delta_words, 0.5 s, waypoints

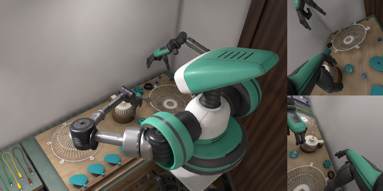R 119 882 1236, -1 100 0, -98 -1 18, 96, tips 15 -12 123, 24 105 124, 6 106 125, -10 40 66, -22 39 60. L -2 1011 1018, 0 100 -1, -31 -1 -95, 61, tips 15 -9 124, 24 -85 125, 6 -85 125, -10 -40 66, -22 -39 60. Base. Camera 1159, 2 67 75, 100 -4 0

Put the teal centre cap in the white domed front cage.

R right 0t500500500m499500500r500500500l500500500 L right 34 down 104 away 29 cw 23t500500500i500500500m500500500r500500500l500500500 B500500500
